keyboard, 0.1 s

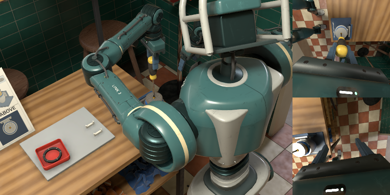R 131 982 1240, -20 96 19, 70 1 72, 86. L -17 865 1096, -2 100 -2, -44 1 90, 29. Base. Camera 1172, -3 69 72, 100 5 0

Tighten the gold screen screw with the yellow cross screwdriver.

L> e12 x29
